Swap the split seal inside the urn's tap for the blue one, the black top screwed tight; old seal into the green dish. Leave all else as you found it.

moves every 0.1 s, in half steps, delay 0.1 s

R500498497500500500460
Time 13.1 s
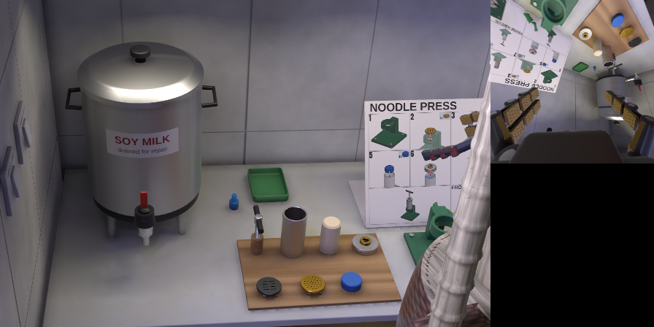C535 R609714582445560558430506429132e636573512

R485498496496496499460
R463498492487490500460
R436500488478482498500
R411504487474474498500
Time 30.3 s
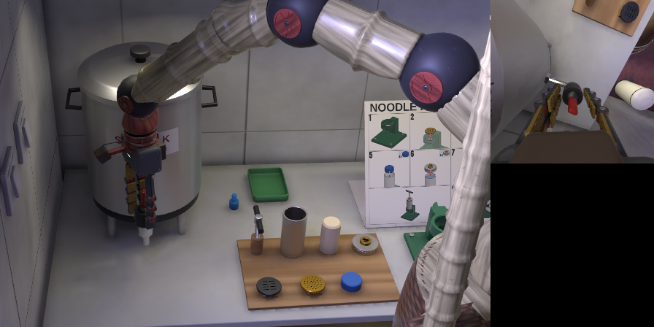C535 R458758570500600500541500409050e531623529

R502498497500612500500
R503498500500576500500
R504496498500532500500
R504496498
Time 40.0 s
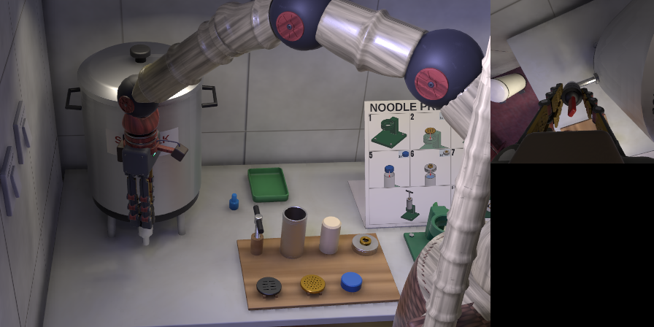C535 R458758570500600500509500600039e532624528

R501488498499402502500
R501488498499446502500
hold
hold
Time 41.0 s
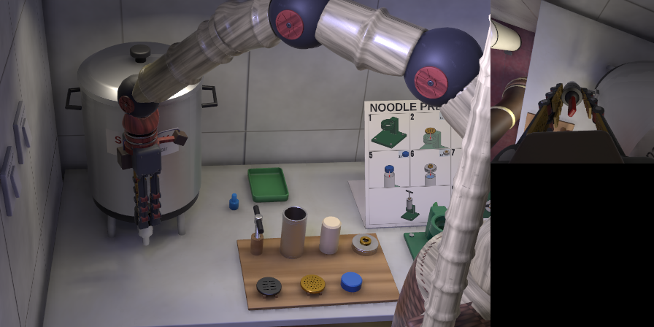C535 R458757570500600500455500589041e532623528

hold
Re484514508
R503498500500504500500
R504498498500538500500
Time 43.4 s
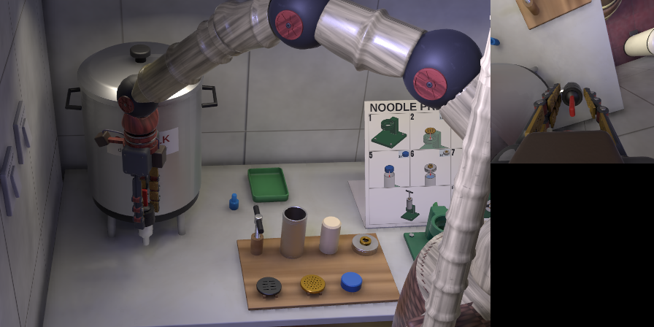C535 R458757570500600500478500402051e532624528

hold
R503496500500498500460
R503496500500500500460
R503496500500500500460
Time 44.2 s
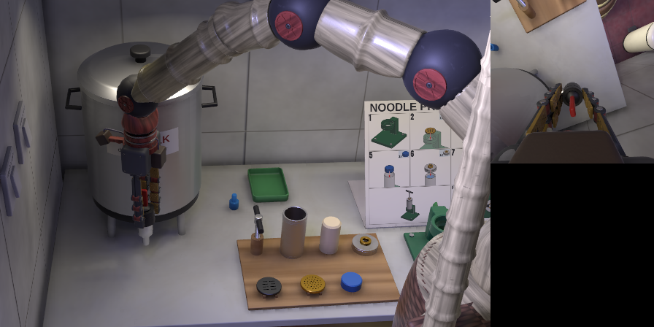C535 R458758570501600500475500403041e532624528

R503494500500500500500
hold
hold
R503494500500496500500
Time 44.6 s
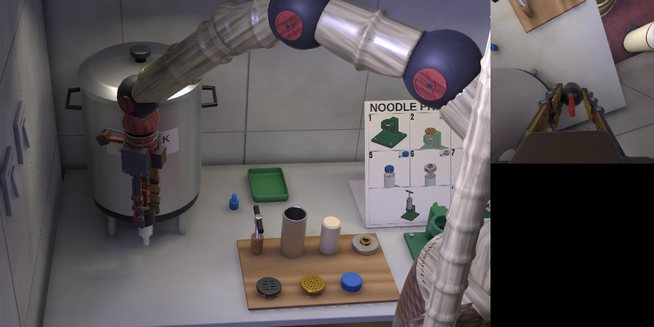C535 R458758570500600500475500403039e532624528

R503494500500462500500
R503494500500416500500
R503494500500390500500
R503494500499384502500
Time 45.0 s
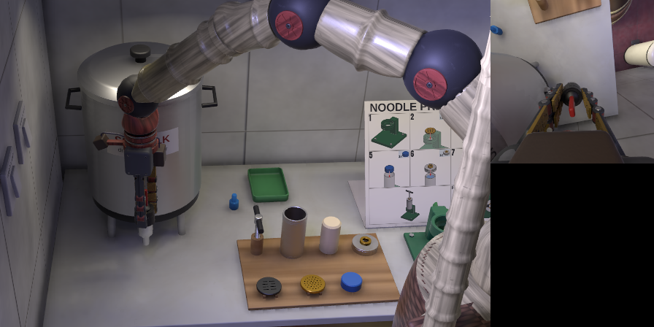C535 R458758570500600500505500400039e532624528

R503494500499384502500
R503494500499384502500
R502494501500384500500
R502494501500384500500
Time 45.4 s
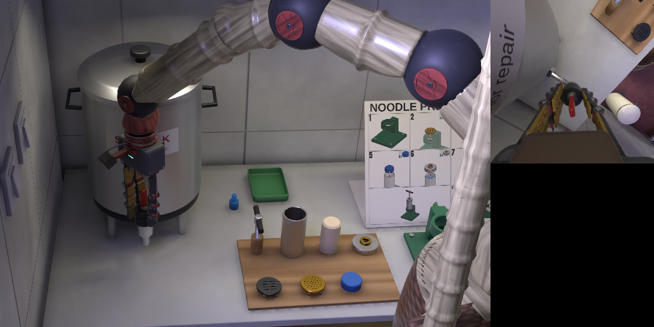C535 R458758570500600500579500438039e532624528

R502494501499384502500
R502494501499384502500
R502494501502384501500
R502494501500384503500
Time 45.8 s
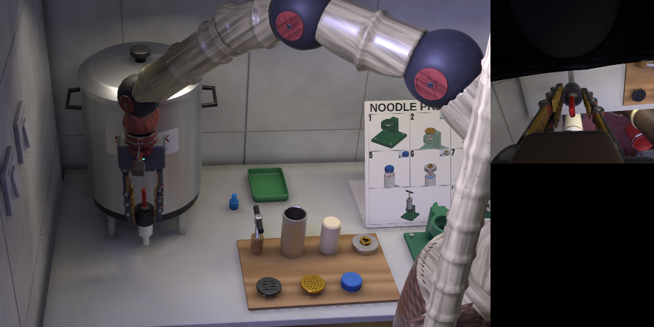C535 R458757570500600500598500519039e532624528

R500494500500384503500
R500494500500384503500
R500496500499384502500
R500494500499384502500
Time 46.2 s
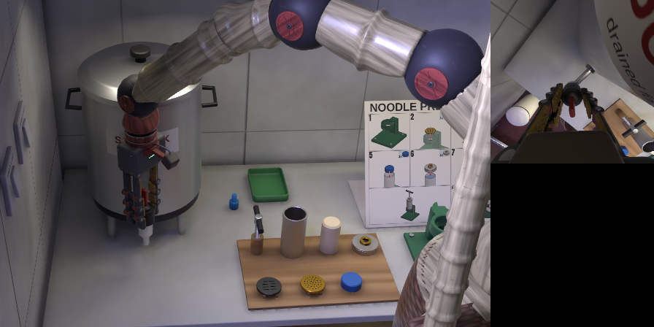C535 R458757570501600500550499586039e532624528

R501492498499384502500
R501488498499386502500
R501488498499422502500
R504492498499468502500
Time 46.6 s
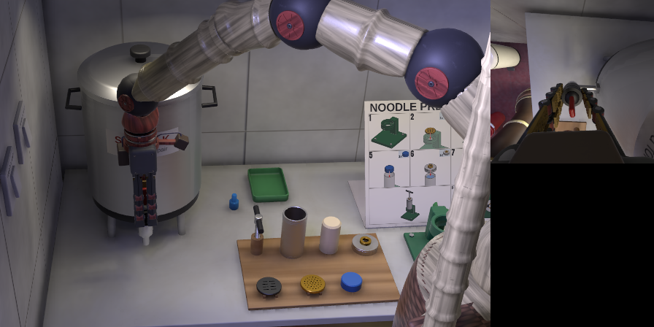C535 R458757570500600500468500595039e532624528

hold
hold
R503476500
R507454498
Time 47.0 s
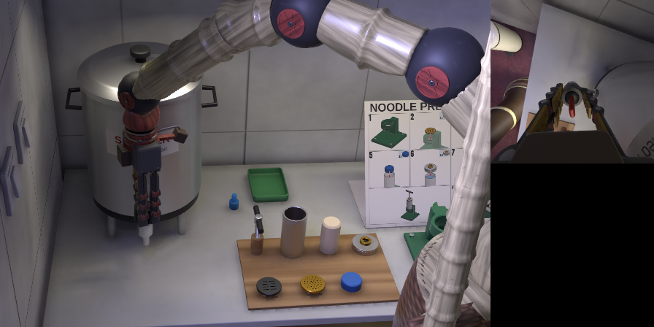C535 R458756570500600499455500589039e532623528

R529442495502506501500
R559450490501514498500
R584468490500522500500
R597492489498526499500
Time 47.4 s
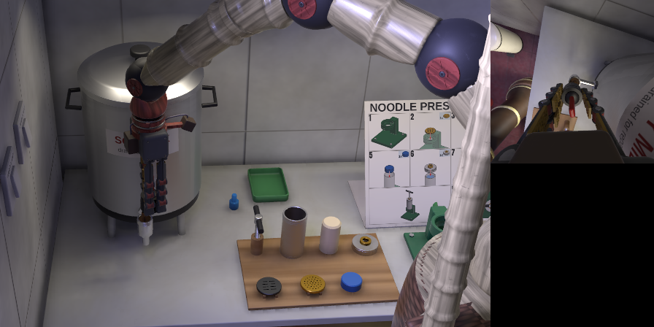C535 R464747569499600501459499591039e537613526

R594528490498528499500
R576554491500530497500
R546578493500526497500
R522592497501522498500
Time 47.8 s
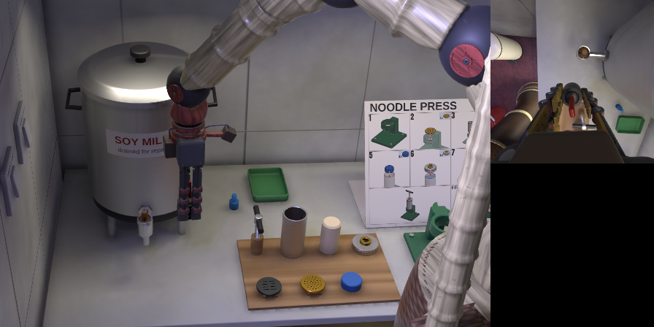C535 R482752567499600500479500598039e544607527

R510600497500518500500
R504598498502516501500
R504592498502516501500
R504586498500516503500
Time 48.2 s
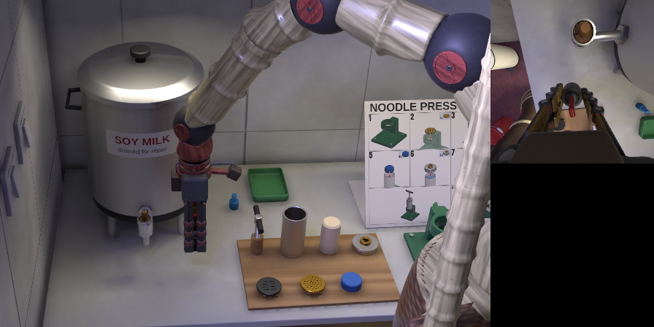C535 R485773567501600500493500600039e539621532

R504566498500512503500
R503546500502506501500
R500530500502502501500
R502522497
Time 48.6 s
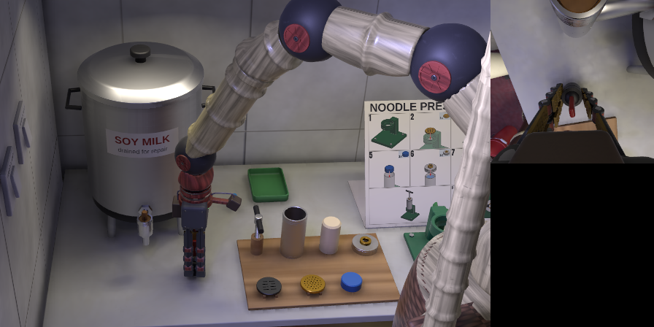C535 R485789567500600500502500600039e536633534

R503508500
R503500500
hold
hold
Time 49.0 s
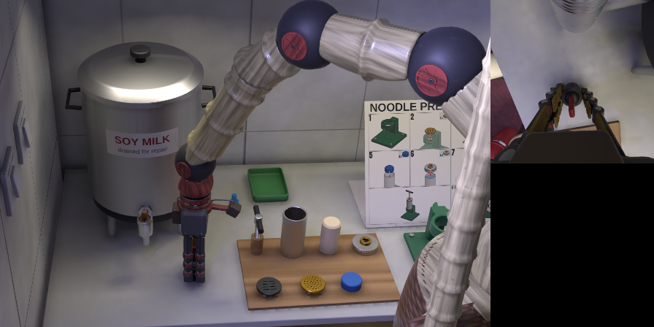C535 R485792567500600500502500600039e535636534

R503500500502500501515
hold
hold
hold
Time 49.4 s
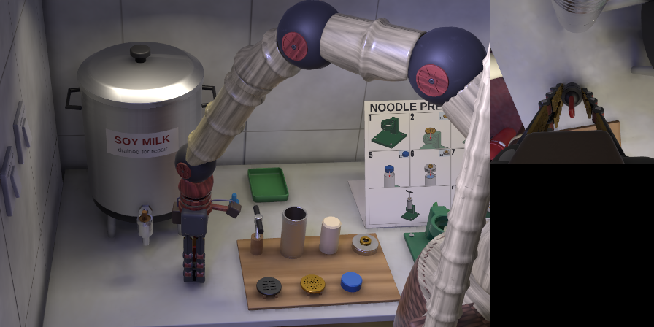C535 R485792567500600500503500600039e535636534

hold
hold
Re486504512
hold
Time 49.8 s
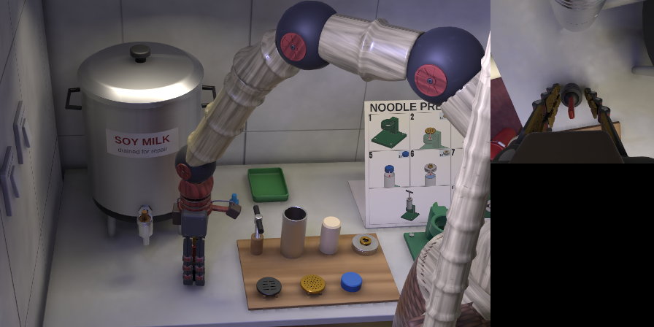C535 R485793567500600501503499600054e535636534

R501484498
R504464498
R501436498
R501412498499502502500
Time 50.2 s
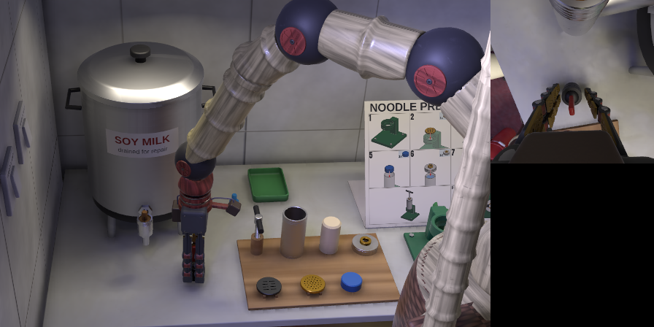C535 R485789567500600501502499600054e535633534

R498396499499506504500
R496390499502512507500
R490390500503518510500
R484390501503522512500
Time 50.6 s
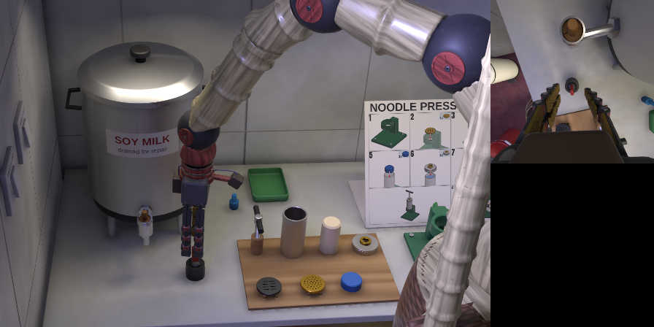C535 R484769567496600502507499600054e540616531

R472398503505526516500
R448412505505532519500
R427440506506534522500
R407474509506536525500
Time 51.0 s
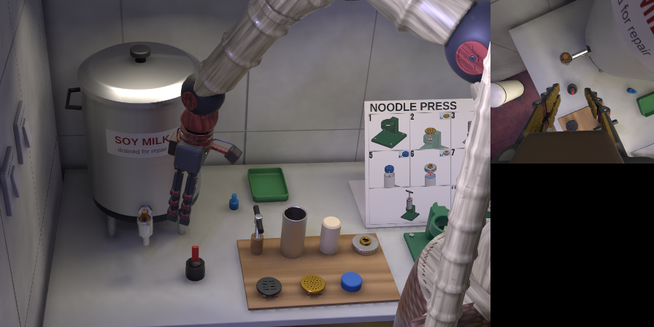C535 R477748568485599507527497596054e547601525

R417508506504530521500
R445534505503520515500
R476542502503512510500
R496538499
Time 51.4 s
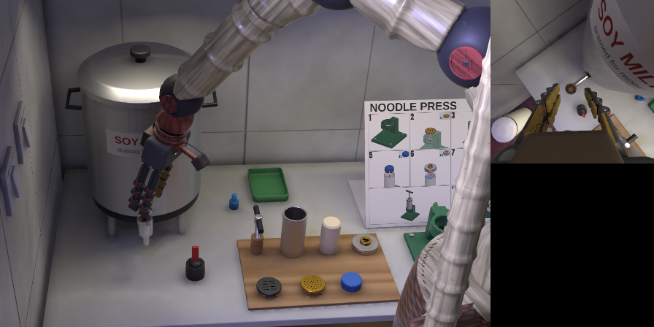C535 R460749570474595515547499588054e542606523

R504524498502502504500
R506510499
hold
R503496500500500500500
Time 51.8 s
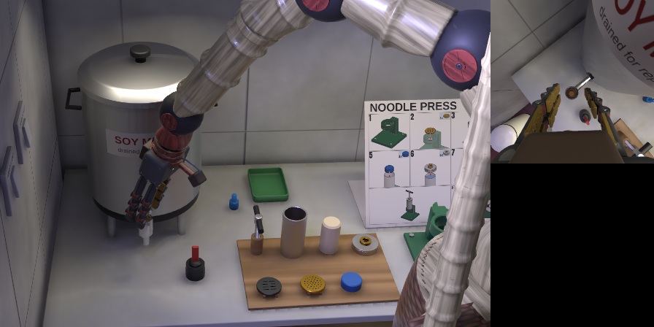C535 R459755570471594516550500587054e540610524

hold
R501496498500500500460
R504496498500500500460
R504496498500500500460
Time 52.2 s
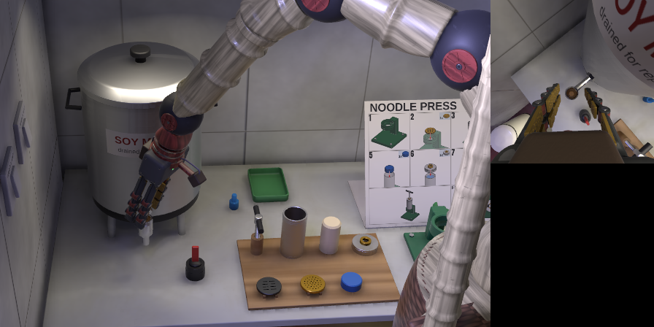C535 R459755570472594516550500587054e540610524

hold
hold
hold
R503496500500500500460
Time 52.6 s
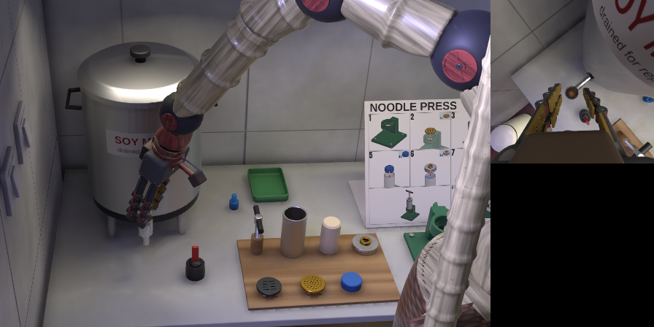C535 R459755570472595516550500587044e540610524

R503496500500500500460
hold
hold
hold
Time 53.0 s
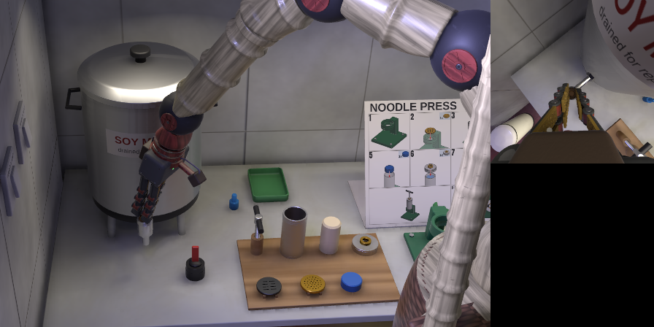C535 R459755570472595516550500587011e540610524

hold
hold
hold
R503488500
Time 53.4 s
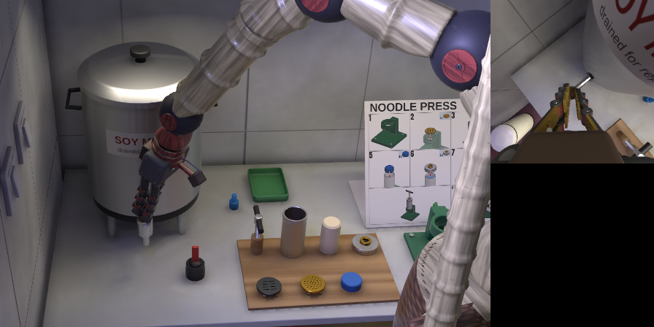C535 R459756570472595516550500587010e540610524

R503476500
R503458500
R501442498
R518440504500502500500
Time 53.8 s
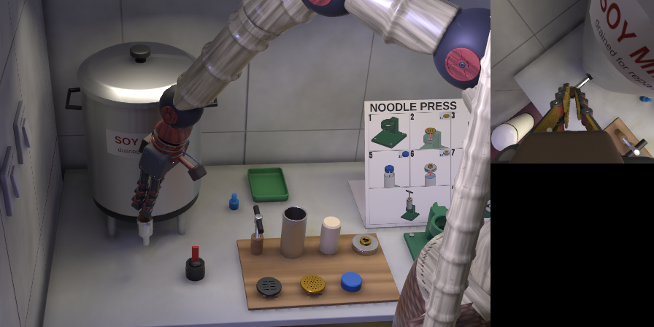C535 R459750570472594516550500587010e541608523

R546452516500506500500
R572470531500510500500
R592488541500514500500
R598504553500516500500
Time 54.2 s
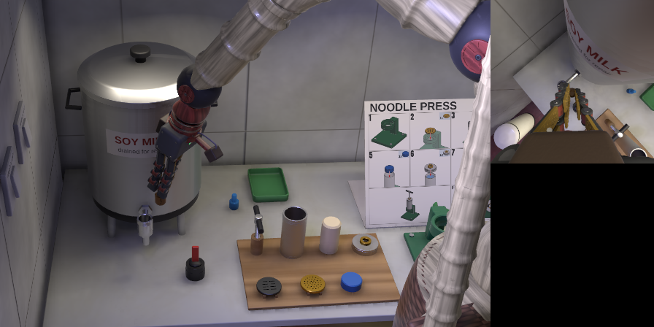C535 R470742574472594518554500584010e548599523

R592518564498518499500
R582526571500518497500
R574532578501518498500
R571534581503518500500
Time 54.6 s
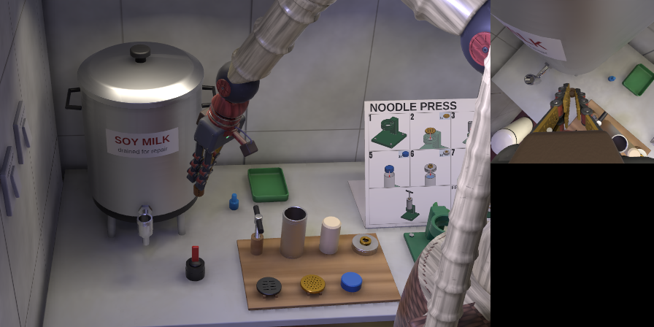C535 R488747589475595520564501576010e556598531

R570536580501518498500
R569538581500518500500
R564538583502518501500
R563540585503516500500
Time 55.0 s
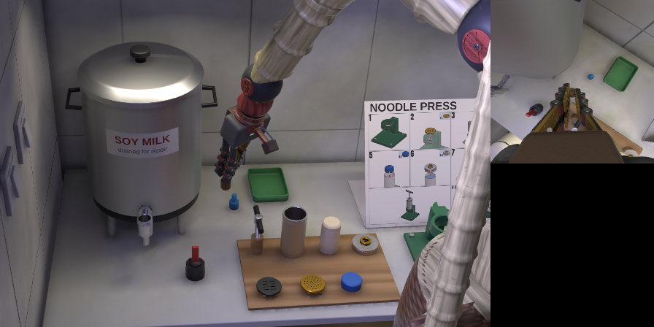C535 R502755607478595523574501567010e560605542

R562540584503516500500
R562540584501516498500
R562540584500516500500
R560540582502516501500
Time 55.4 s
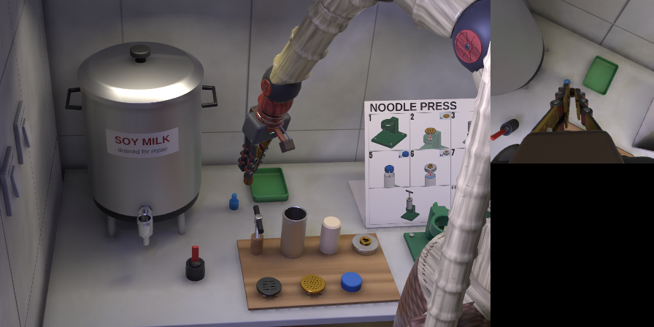C535 R515765625481595526581500558010e565614553

R559538581503514500500
R551530568503512500500
R538522549502508501500
R522512527503506500500
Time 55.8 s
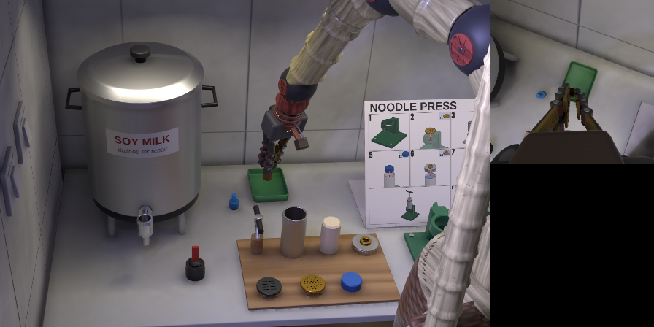C535 R526773641484595527587501550009e571625563

hold
Re495506514
R501494498
hold
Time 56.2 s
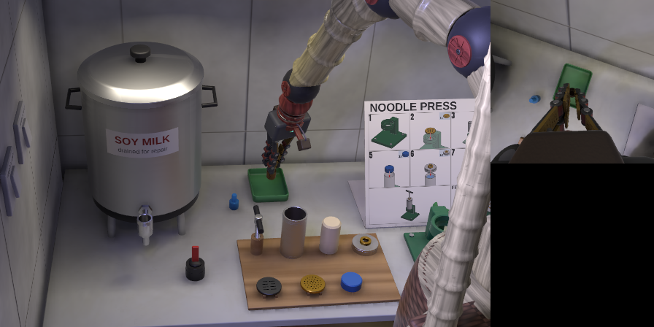C535 R528774644485594529588500548009e572627565

hold
hold
R501512498
R501526498
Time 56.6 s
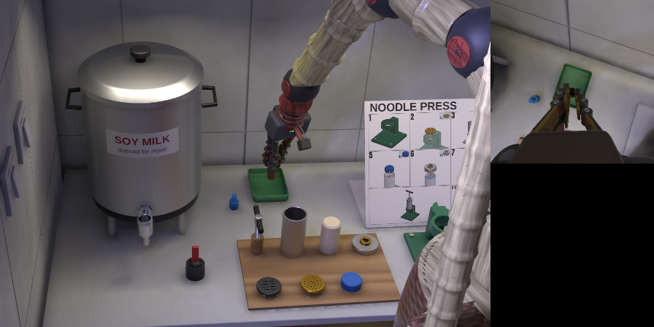C535 R528775644485594529588500548009e572627566

R502538497
R501538498
R502532497
R503518500
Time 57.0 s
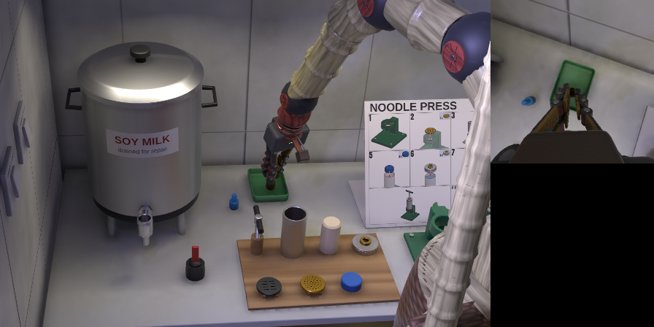C535 R528784644485595529588500548009e571633567

R504506498499500502500
hold
hold
hold
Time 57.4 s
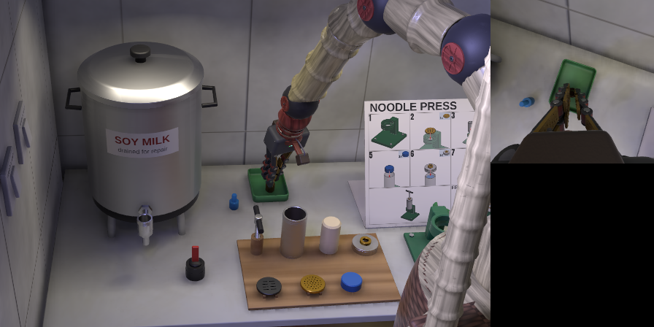C535 R527785644484594528587500548009e571636568

R502502497500500500526
hold
hold
hold
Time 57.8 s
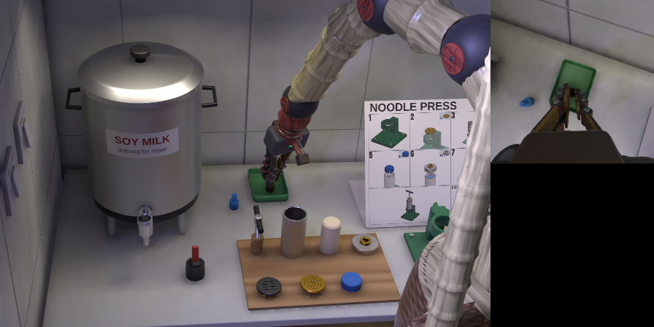C535 R527785644484594529588500548010e571636568

R504500498
hold
hold
hold
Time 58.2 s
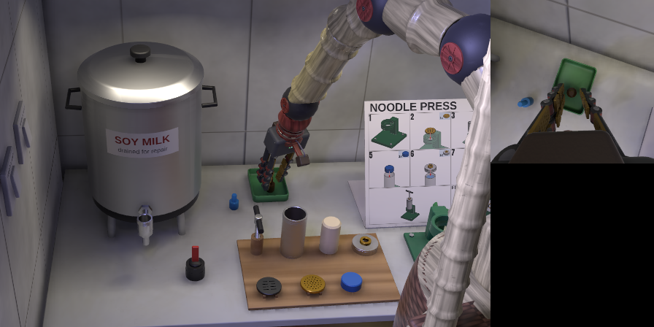C535 R528786644484595528588500548036e571636568

R501484498
R501466498
R495446494500498500500
R482436481500496500500
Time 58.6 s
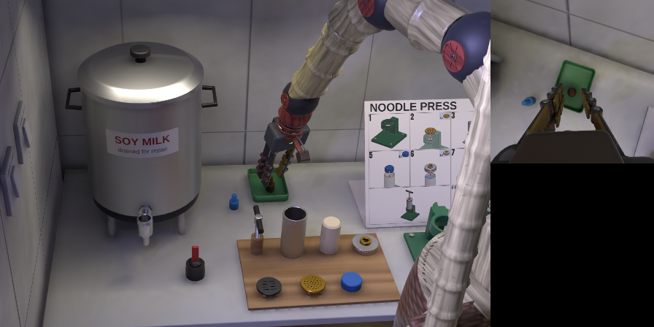C535 R527781644484594529587500548036e571633567

R462444468500492500500
R446472455500490500500
R435498447498488499500
R430510443498486499500
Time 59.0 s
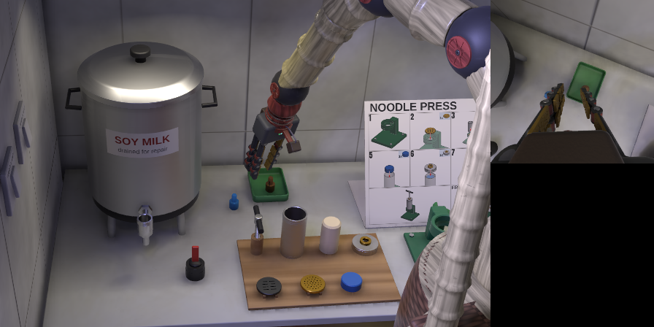C535 R518773636482594528584500554036e568625562

R438510449500486500500
R457508461502490501500
R477502477500494503500
R493498489499498502500
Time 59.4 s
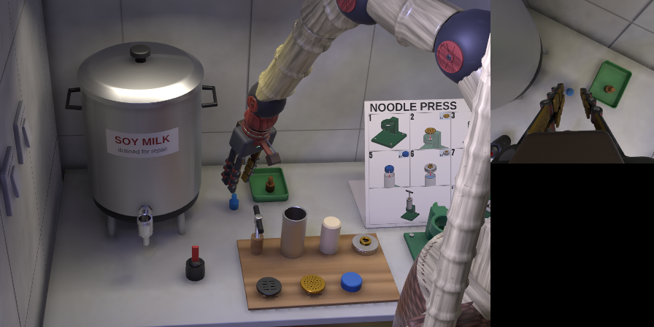C535 R506776627481594526580499561036e560626557

hold
hold
R501516498
R501536498
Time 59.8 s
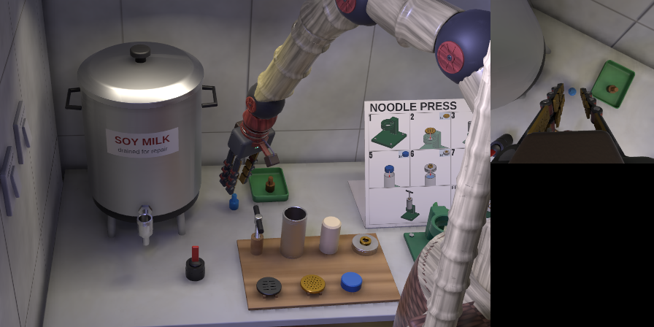C535 R505776626480595526579500561036e559627557

R502546497
R503536500
R504518498
R504502498
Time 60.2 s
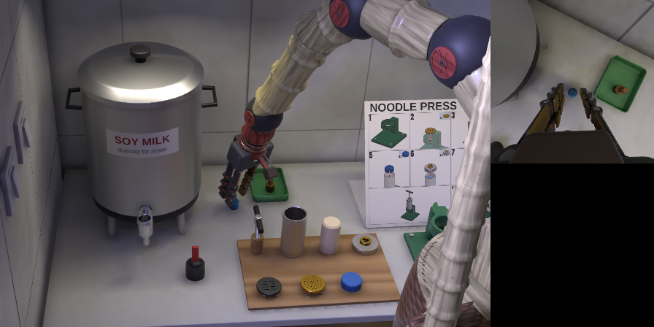C535 R505786626480595525579500561036e558634559

hold
hold
R500496500500500500464
hold
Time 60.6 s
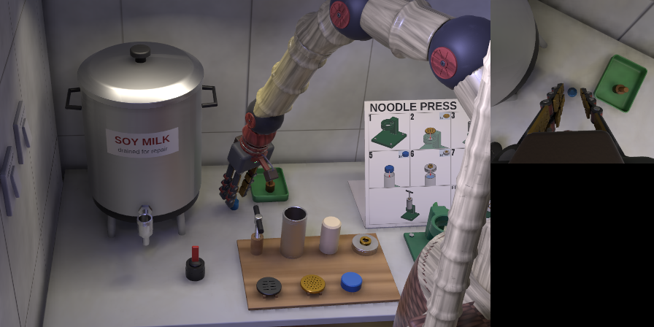C535 R505785626480595526579500561036e558635559

hold
R504496498
hold
hold
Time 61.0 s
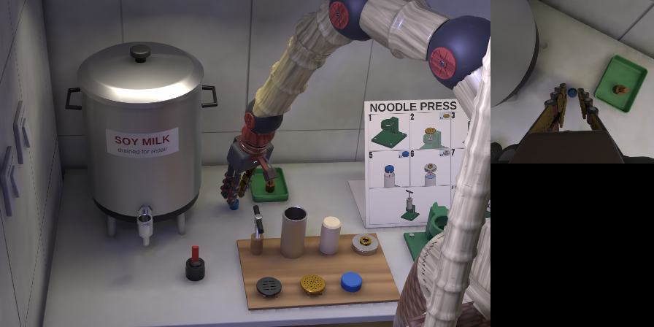C535 R505786626480595526579500561021e558635559

hold
hold
hold
hold
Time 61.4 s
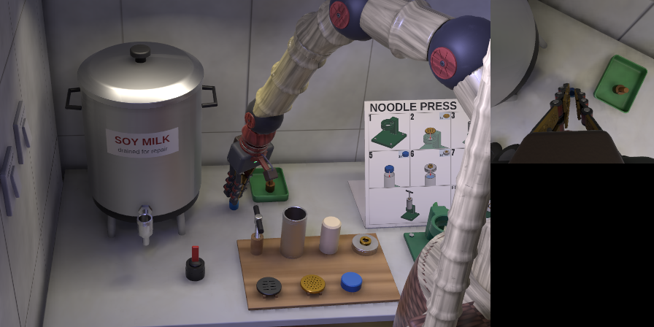C535 R505785626480595526579500561010e558635559

R501492498
R501474498
R502450497
R503422492
